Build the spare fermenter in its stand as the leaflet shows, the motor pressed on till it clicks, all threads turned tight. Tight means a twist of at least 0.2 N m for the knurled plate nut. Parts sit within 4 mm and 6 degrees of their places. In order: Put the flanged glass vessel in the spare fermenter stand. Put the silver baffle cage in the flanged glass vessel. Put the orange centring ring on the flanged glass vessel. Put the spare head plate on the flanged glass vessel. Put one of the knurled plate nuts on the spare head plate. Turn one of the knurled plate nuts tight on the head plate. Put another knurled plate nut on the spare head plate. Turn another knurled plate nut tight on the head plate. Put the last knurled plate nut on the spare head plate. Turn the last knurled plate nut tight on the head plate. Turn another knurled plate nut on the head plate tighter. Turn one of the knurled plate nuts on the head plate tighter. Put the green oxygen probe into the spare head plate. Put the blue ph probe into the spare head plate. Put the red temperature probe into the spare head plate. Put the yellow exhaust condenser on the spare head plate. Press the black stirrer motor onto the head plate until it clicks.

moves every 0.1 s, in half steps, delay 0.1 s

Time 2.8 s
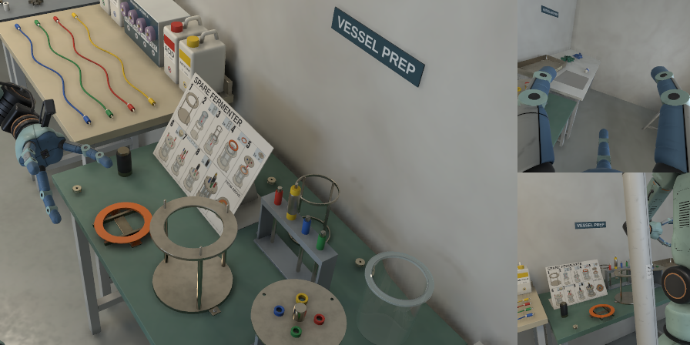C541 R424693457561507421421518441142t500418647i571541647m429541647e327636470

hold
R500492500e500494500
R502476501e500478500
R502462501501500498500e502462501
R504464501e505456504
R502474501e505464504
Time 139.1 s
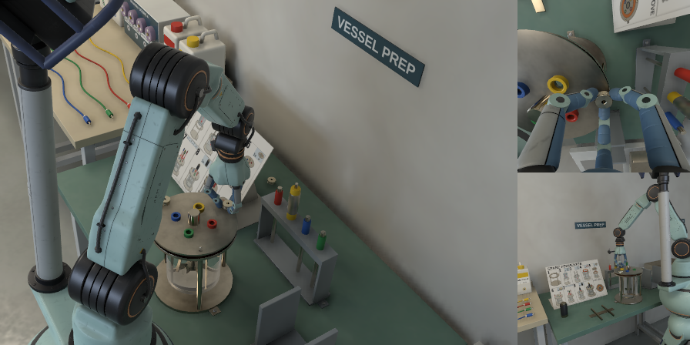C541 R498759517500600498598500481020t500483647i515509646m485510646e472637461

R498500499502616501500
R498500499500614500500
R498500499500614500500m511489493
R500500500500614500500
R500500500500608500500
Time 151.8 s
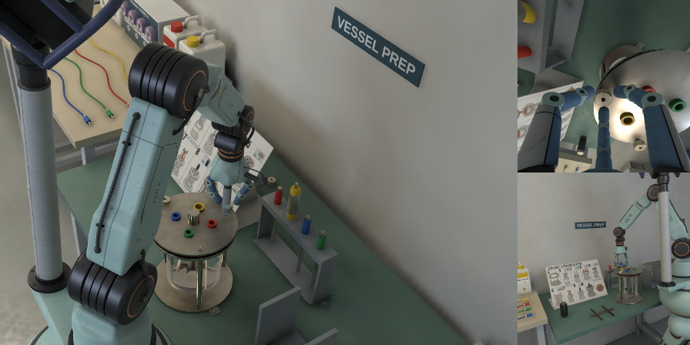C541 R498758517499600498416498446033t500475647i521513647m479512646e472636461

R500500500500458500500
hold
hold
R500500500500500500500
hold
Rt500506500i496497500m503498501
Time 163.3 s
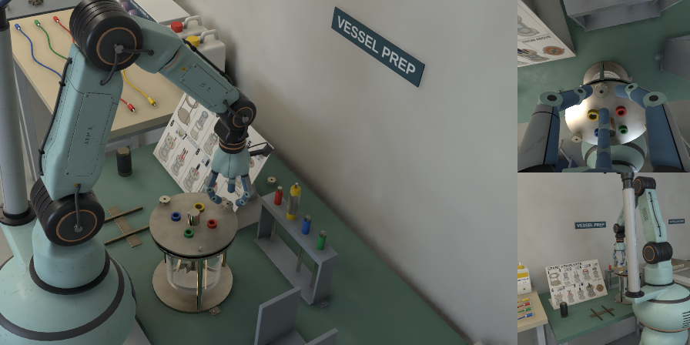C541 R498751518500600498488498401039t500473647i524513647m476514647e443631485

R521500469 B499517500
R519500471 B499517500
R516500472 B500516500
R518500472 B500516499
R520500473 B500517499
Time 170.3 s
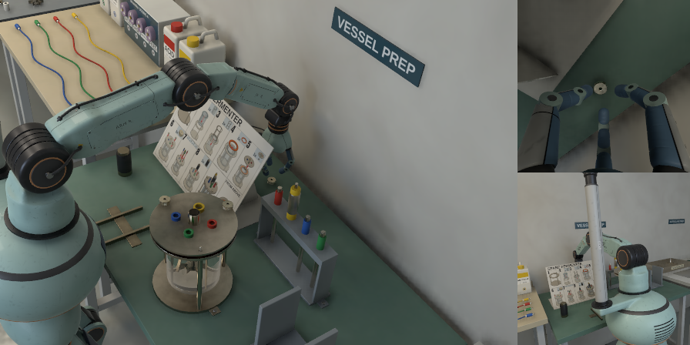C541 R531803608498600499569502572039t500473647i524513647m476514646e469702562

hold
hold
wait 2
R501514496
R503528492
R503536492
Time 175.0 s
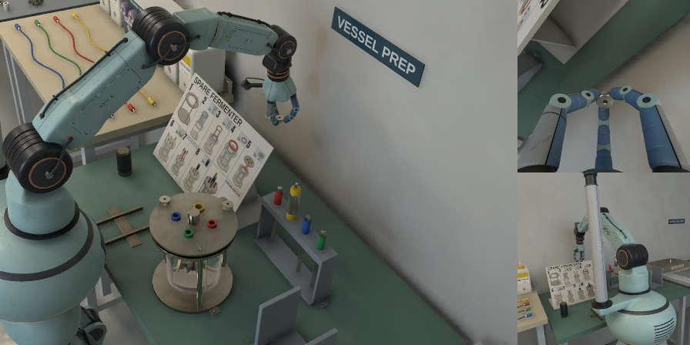C541 R531751605513599510556485581019t500485646i516510646m484509646e456663550

R490394482510474472500
R489396477508474471500
R485398469504474470500
R481408457500474470500
R473426438494474475500
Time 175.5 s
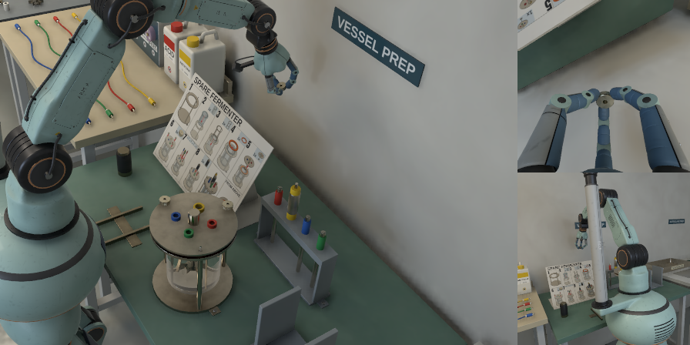C541 R529722599535590525528465589019t500485646i516510646m484509646e438642536

R467452419488474479500
R466484410482472485500
R463510405476472490500
R463522405475474491500
R463524407475474491500
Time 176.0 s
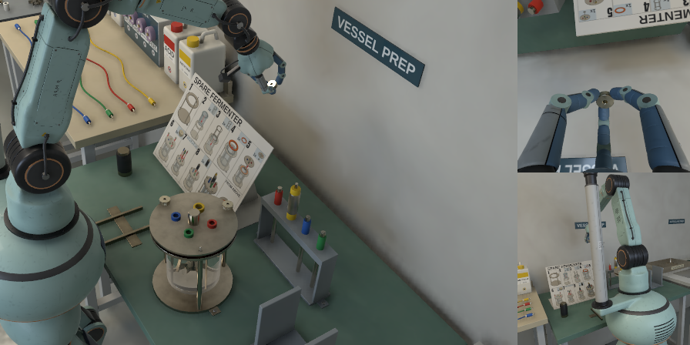C541 R520713577544586525497473596019t500485646i516510646m484509646e420631522

R461526404474472491500
R461524404473472493500
R462524402472472495500
R463524405472474496500
R463524405472474501500
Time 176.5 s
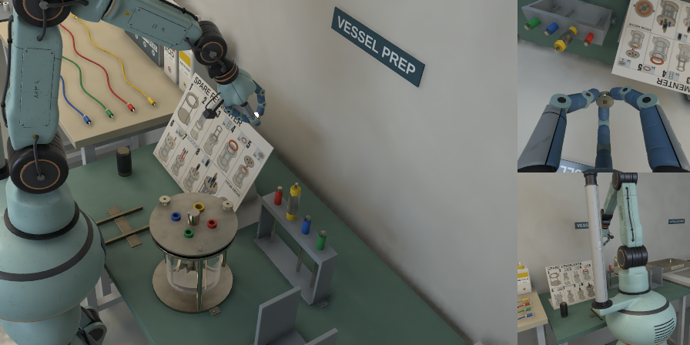C541 R509719550545587518469497595019t500485646i516510646m484509646e407628513

R463524405472472507500
R464526403471472515500
R464526403472474520500
R466524403475474523500
R467524401476474526500
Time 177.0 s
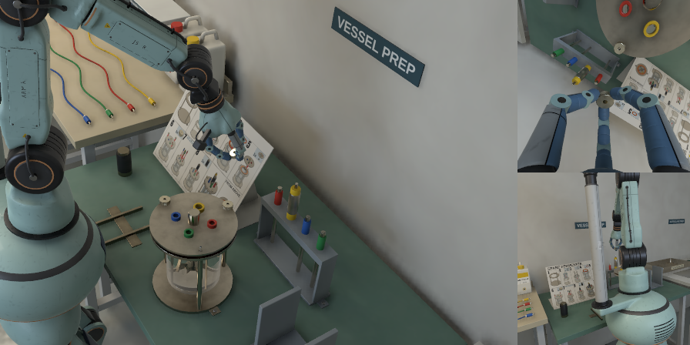C541 R499726524534594507445515582019t500485646i516510646m484509646e401627511

R467526401482476528500
R466528403486476527500
R467532401491476526500
R467538406494478523500
R471554418497482520500
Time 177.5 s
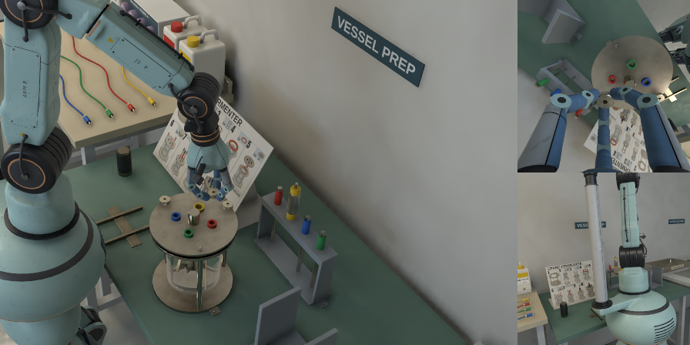C541 R489734497511599499423509564019t500485646i516510646m484509646e408628510

R478566435499484516500
R490564463498488512500
R498550487498494506500
R501526498
hold
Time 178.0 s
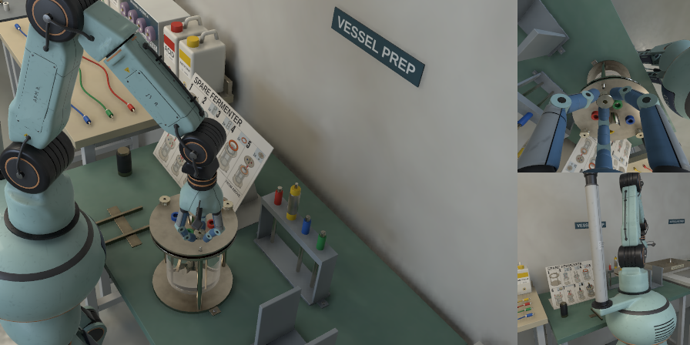C541 R483749483498600500415499553019t500485646i516510646m484509646e421630505

hold
R500500500
Rt500511495i483491491m515492492
hold
hold
R502514501500506500500
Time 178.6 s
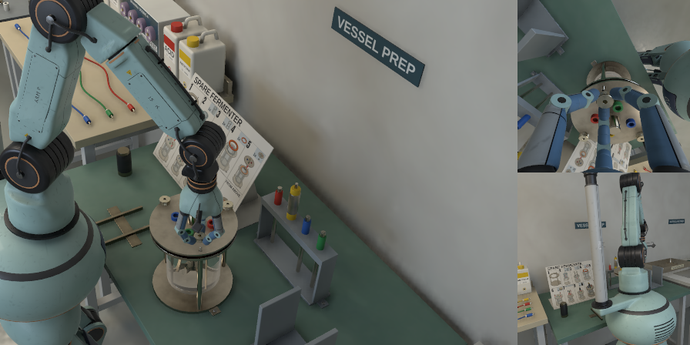C541 R483750483498600499415499553019t500485646i516510646m484509646e422631505

R505528504500510500500
R505530504500508500500
R504528501500506500500
R497524501
R495516502
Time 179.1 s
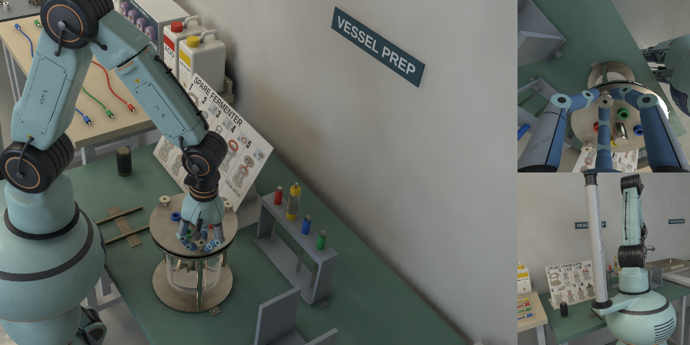C541 R484757484498600499419499558019t500485646i516510646m484509646e427632504

R497508501
hold
R497500501
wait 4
Ri485492491
R497500501500508500500i485492492m514493493
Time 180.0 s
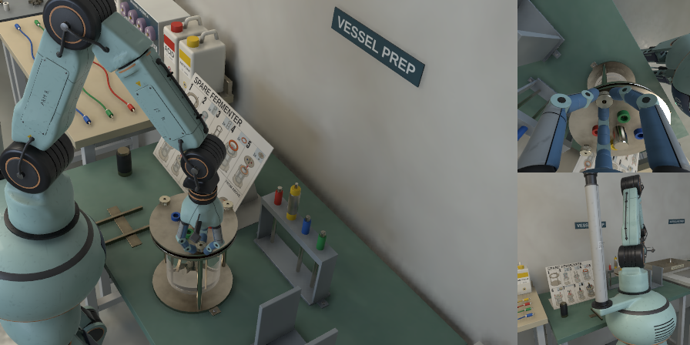C541 R484758484498600499419499558019t500484647i516509646m484509646e428633504

R497500501500548500500i486492492m513493493
R497502501501592498500t500511495
R497502501503612499500i486493493m513493494
R497500501502616501500m512493494
R499500502500616500500
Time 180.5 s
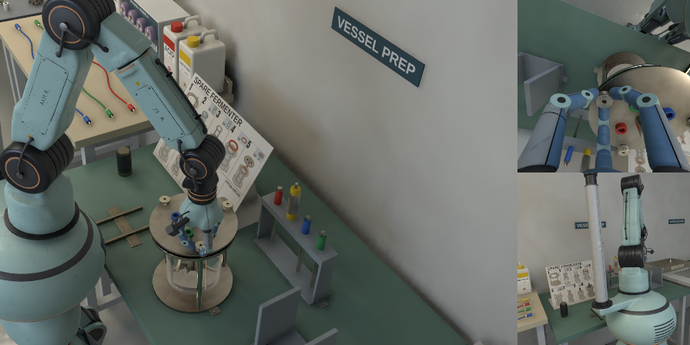C541 R484758484499600499464500593019t500484647i516508646m484509646e428633504

R499502502500616500500
R499502502501614498500
R500500500501616498500
R500500500501618498500
R502502501501616498500
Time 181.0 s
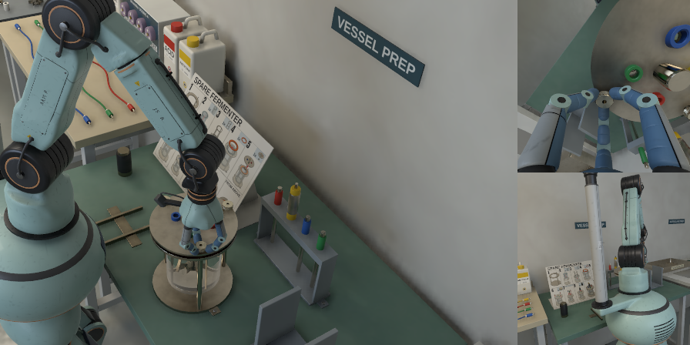C541 R483758484498600499574502567019t500484647i516509646m484509646e428633504

R502502501501614498500
R502502501503614499500
R502502501503614499500
R503502499500616500500
R503502499500614500500
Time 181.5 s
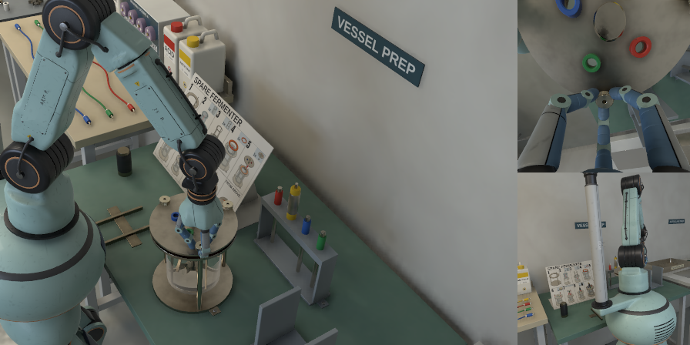C541 R483758484498600500594502465019t500484647i516508646m484509646e428633504

R503502499501616498500
R501502498501616498500i486494493m511492494
R501502498501616498500
R501502498500614500500
R501502498500614500500
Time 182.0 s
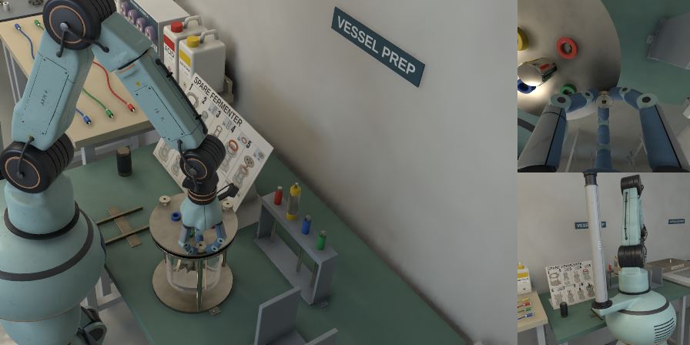C541 R483758485498600500512500401019t500484647i516509646m484509646e428633504

R501502498499614497500
R499502497499616497500
R499502497500614500500
R499502497500616500500
R499502497500616500500
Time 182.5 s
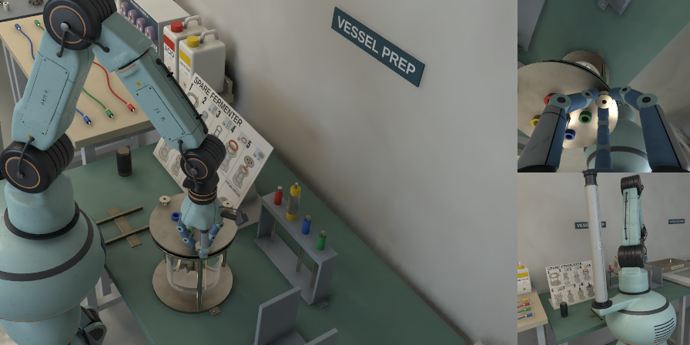C541 R484758485498600499417498444019t500484647i516509646m484508646e428633504

R498502499501606498500
R498502499500566500500
R498502499500524500500
hold
hold
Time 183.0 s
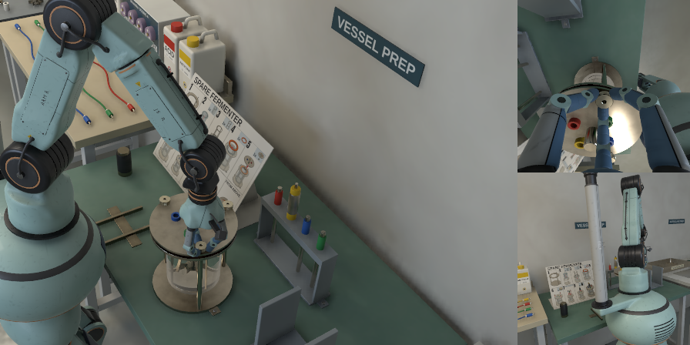C541 R484758484499600499400499503019t500484647i516509646m484508646e428633504

Rt500509496i490495496m509495496
Rt500503499i497498499m503498499
Rt500499500i501501500m499500500
Rt500497500i503502500m497501500
R498502499t500495500i504503500m496502500
Rt500492499i506504500m494504500
Ri503502500m497503500
Rt500497500
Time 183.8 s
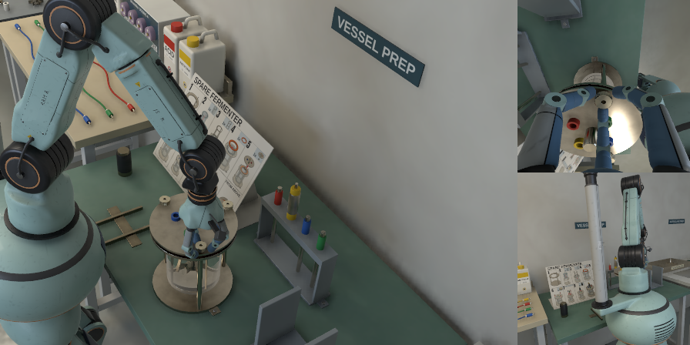C541 R483759484499600499400499503032t500476647i521512646m479511646e428633504

R500500500500492500500
R500500500499452502500
R500500500499408502500
R500500500499388502500
R500500500500384500500
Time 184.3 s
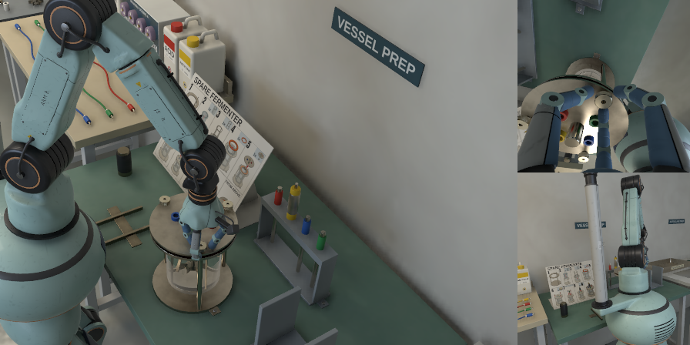C541 R483759484498600499410498457034t500475647i522513646m478512646e428633504

R500500500500384500500
R500498500499386502500
R500498500499388502500
R500500500501386503500
R500500500501386503500
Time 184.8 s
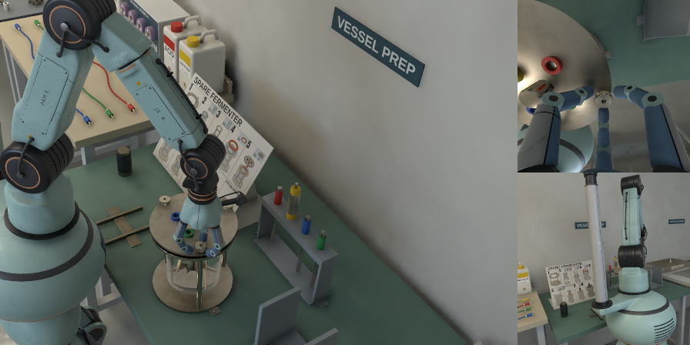C541 R483758484498600499497499400034t500475647i522513646m478512646e428633504

R501500498500386500500
R500500500500384500500
R500500500499384502500
R500500500499384502500
R500500500500388500500
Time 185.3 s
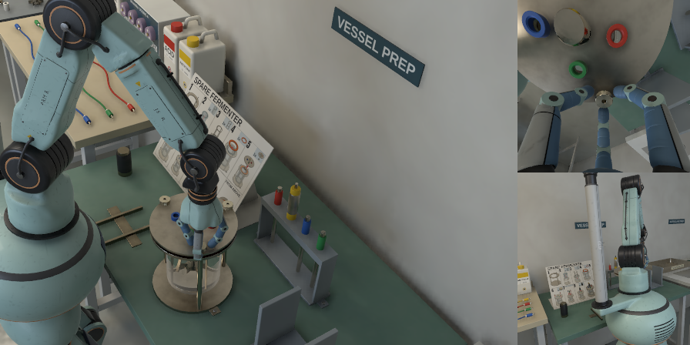C541 R483758484498600499587501451034t500475647i522513646m478512646e428633504

R500500500500386500500
R500500500499384502500
R500500500499384502500
R500500500499386502500
R500500500499386502500
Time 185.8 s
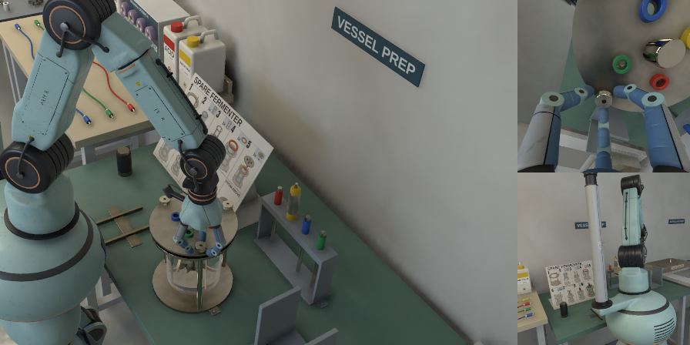C541 R483758484498600499583502555034t500475647i522513646m478512646e428633504

R500500500499386502500
R500500500500386500500
R500500500500384500500
R500500500499386502500
R500500500499386502500
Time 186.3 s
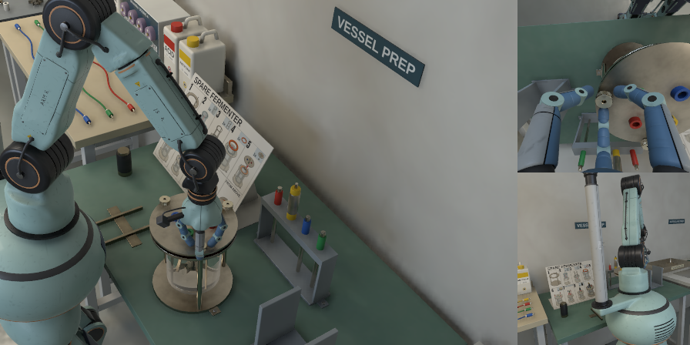C541 R483758484499600500500500600034t500475647i522513646m478512646e428633504

R500500500500386500500
R500500500500392500500
R500500500500432500500
hold
hold
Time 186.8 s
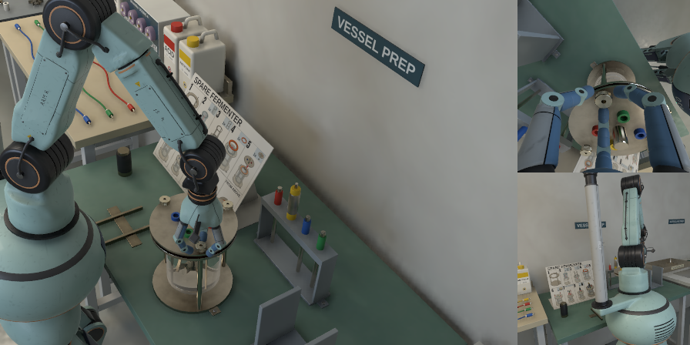C541 R484758484498600500418499558034t500475647i522513646m478512646e428633504

hold
Rt500505500i496498500m504498500
hold
Rt500506500
Rt500505500i496498500m504498500
Rt500505500i496498500m504498500
